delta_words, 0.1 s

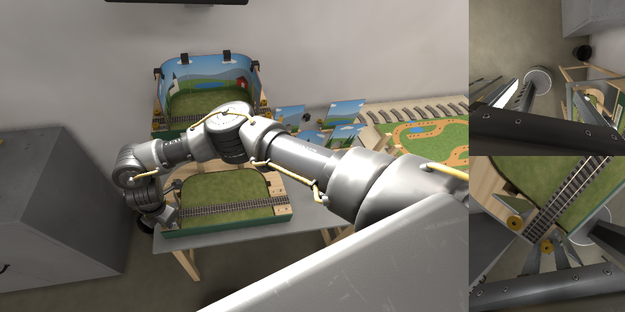R -217 687 269, 0 100 0, 89 0 -47, 24. L -478 269 25, 0 100 0, 21 0 98, 110. Base. Head -23 52. Camera 767, 0 79 62, 100 0 0

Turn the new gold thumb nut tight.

R right 0 tipaway 0 open 8 L right 0 B500500500 E500500
